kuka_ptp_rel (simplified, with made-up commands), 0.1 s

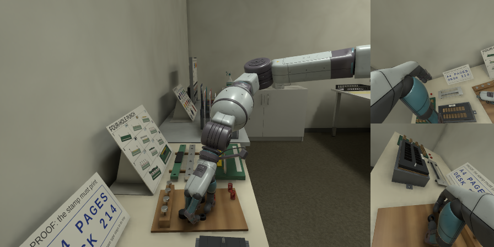R joints 111 39 -109 93 71 -32 21, 789 -71 15, 1 0 -100, 72 70 1, 16, tips 24 33 133, 25 84 135, 8 54 92. L joints 136 41 -72 100 76 -103 61, 725 149 589, 0 0 -100, -99 -12 0, 119, tips 22 14 152, 30 -130 154, 6 -130 154. Torso joints 450. Camera 868 541 479, -7 -96 -26, -100 8 -4

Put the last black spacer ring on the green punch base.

R: PTP_REL {A1 -0.07, A2 -0.01, A3 0.01, A4 -0.01, A5 -0.10, A6 0.03, A7 0.06}
R: GRIP(16.1)
